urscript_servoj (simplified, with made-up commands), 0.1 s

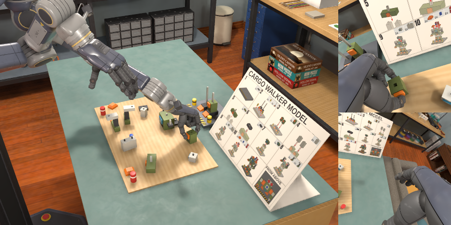R joints -66 83 51 102 -71 -97 -25, 483 -61 411, 0 0 -100, 100 0 0, 96, tips 15 -12 123, 21 106 124, 4 106 125, -13 107 122, -28 104 102. L joints 36 47 -76 64 10 -61 89, 638 246 44, 18 -18 -97, -69 -72 0, 19, tips 15 -22 124, 16 -69 125, 6 -44 71, -10 -40 64, -21 -39 57. Torso joints 697. Base. Camera 827 -809 914, -20 78 -59, 97 25 -1
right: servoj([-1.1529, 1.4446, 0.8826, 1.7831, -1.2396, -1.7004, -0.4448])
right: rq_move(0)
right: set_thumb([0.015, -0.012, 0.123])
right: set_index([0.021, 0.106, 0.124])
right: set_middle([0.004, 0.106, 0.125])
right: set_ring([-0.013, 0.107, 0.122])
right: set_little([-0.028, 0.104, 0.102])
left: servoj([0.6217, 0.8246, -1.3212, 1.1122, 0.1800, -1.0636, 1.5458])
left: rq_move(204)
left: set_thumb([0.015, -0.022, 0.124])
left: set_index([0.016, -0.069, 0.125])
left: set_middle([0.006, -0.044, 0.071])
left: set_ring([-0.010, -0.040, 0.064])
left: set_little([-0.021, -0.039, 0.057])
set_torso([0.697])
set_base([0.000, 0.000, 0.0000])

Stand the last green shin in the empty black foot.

left: servoj([0.6307, 0.8338, -1.3131, 1.1414, 0.1895, -1.0911, 1.5324])
left: rq_move(244)
left: set_thumb([0.016, -0.037, 0.121])
left: set_index([0.017, -0.056, 0.122])
left: set_middle([0.006, -0.044, 0.068])
left: set_ring([-0.010, -0.040, 0.062])
left: set_little([-0.020, -0.039, 0.054])
set_base([0.000, 0.000, -0.0002])
